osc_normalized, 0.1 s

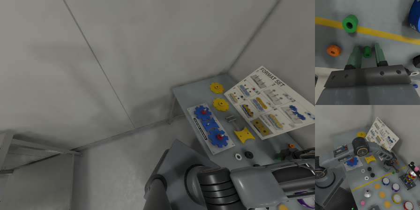R 455 -401 869, 0 1 -100, -97 26 0, 35. Base. Camera -3 204 1600, 43 28 -86, 55 -84 0

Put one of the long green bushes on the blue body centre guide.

[0.000, 0.000, 0.000, 0.000, 0.000, 0.000, 0.82, 0.000, 0.000, 0.000]
